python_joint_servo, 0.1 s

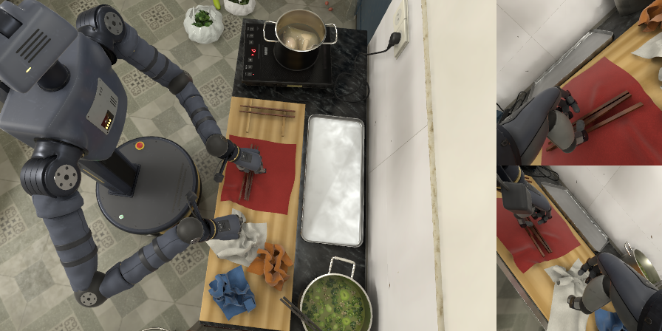R joints 24 53 -33 116 45 -66 21, 502 -237 852, 0 0 -100, 93 38 0, 28, tips 15 16 124, 15 77 125, 7 43 74, -10 41 66, -22 39 60. L joints 30 6 -52 91 -7 -79 53, 550 -16 776, 9 0 -100, -100 0 -9, 7, tips 17 -31 106, 18 -63 108, 6 -44 74, -10 -40 66, -22 -40 59. Torso joints 680. Base. Camera 577 -389 2007, -4 30 -95, 99 14 1
right.servo_j([0.416, 0.918, -0.576, 2.031, 0.790, -1.157, 0.364])
right.gripper.move(0.028)
right.move_thumb(0.015, 0.016, 0.124)
right.move_index(0.015, 0.077, 0.125)
right.move_middle(0.007, 0.043, 0.074)
right.move_ring(-0.010, 0.041, 0.066)
right.move_little(-0.022, 0.039, 0.060)
left.servo_j([0.518, 0.097, -0.912, 1.588, -0.115, -1.381, 0.933])
left.gripper.move(0.007)
left.move_thumb(0.017, -0.031, 0.106)
left.move_index(0.018, -0.063, 0.108)
left.move_middle(0.006, -0.044, 0.074)
left.move_ring(-0.010, -0.040, 0.066)
left.move_little(-0.022, -0.040, 0.059)
torso.move(0.680)
base.move(0.000, 0.000, 0.000)

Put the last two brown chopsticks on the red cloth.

right.servo_j([0.417, 0.917, -0.577, 2.031, 0.789, -1.159, 0.365])
right.move_ring(-0.010, 0.041, 0.065)
right.move_little(-0.021, 0.039, 0.059)
left.servo_j([0.531, 0.135, -0.895, 1.643, -0.055, -1.385, 0.870])
left.gripper.move(0.008)
left.move_thumb(0.017, -0.031, 0.107)
left.move_middle(0.007, -0.044, 0.074)
left.move_little(-0.021, -0.039, 0.060)
